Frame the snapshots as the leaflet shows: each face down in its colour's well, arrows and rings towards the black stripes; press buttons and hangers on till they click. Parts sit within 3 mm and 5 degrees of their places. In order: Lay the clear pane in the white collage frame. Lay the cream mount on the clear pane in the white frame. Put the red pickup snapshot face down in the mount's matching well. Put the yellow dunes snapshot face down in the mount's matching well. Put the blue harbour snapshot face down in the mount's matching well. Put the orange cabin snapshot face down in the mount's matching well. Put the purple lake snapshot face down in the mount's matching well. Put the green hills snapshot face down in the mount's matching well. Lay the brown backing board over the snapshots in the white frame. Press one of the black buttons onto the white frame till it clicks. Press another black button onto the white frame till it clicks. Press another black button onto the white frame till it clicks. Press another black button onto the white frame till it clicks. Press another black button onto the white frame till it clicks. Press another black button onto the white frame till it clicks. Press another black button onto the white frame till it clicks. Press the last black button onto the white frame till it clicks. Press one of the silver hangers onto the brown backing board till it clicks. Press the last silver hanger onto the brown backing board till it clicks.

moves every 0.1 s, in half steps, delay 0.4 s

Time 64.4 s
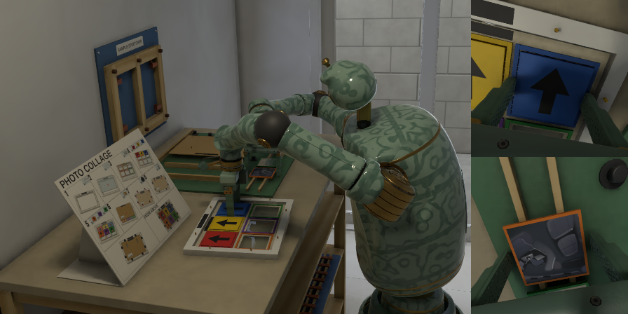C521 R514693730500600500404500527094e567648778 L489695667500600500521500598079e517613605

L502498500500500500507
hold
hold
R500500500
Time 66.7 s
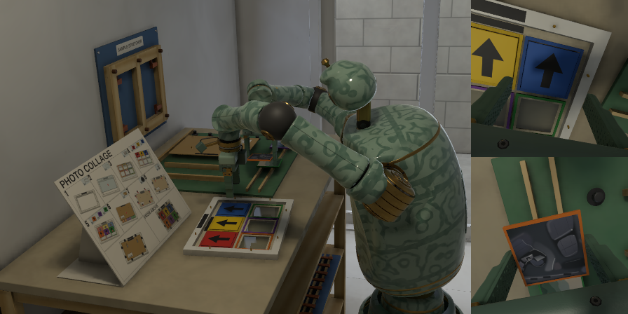C521 R512677725499599489403501525079e565643777 L489679666501600506520494598086e520606599

Re507474495
Re509470496
Re509472496
Re509468494
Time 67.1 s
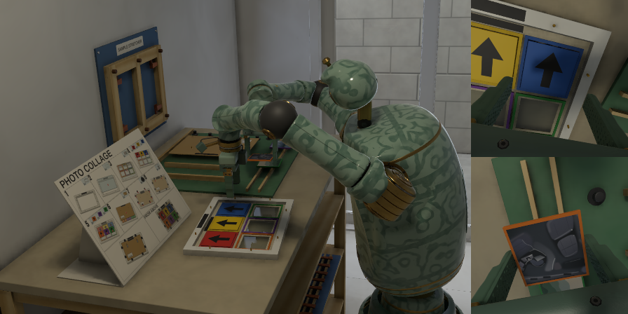C521 R513678725499599489403501526079e567638777 L490679666501600506520494598086e520606600

hold
R500498500e503486496
hold
hold
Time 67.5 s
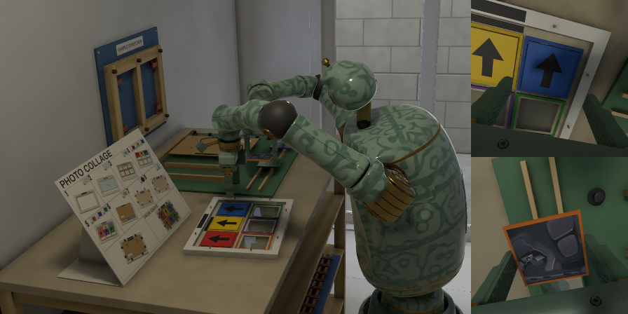C521 R513677725499599489403501526079e569632776 L489679666501600506520494598086e521606600

hold
R487474449470498507500e495522505 L507476485530498493500
R476448402439494511500e492536509 L515452472561494487500
R472440381426492512500 L518444461576492486500
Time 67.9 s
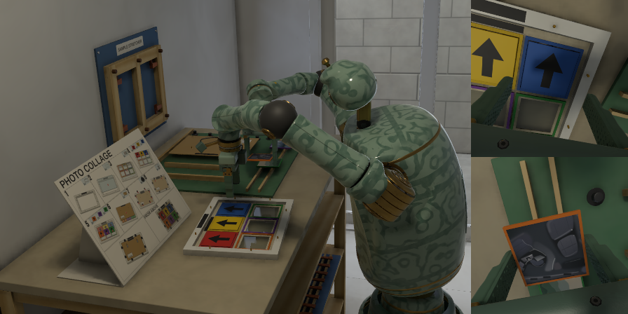C521 R513677725499599489403501526079e570628775 L489679666501600506520494598086e521606600

R473444383424492514500 L517446463576492488500
R475448387422492516500 L517450465576494488500
R476448390420492515500 L517452463578494488500
R476450390422492514500 L516452460577494490500
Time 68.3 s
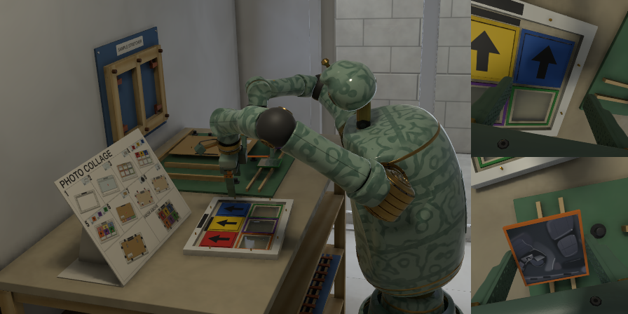C521 R509671712495593463403504522079e569632776 L491673662506594533516466593086e518606584

R478454392422492514500 L516452458577494492500
R478460400426492512500e452536487 L514454456577494492500
R480468413433494512500 L513460462573492491500
R484478436448498508500 L510470500558492495500
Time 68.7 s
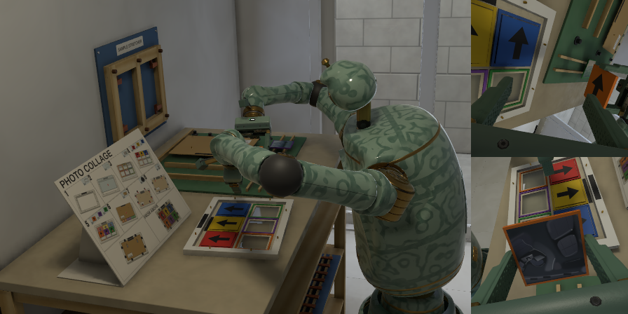C521 R504660688492558419401504513079e566638777 L495662655510561578507421561086e518621549

R489486461464500505500 L510480543539496497500
R495492483 L509488559521500498500
R499496494493500503500 L506494546508500500500
L504496523
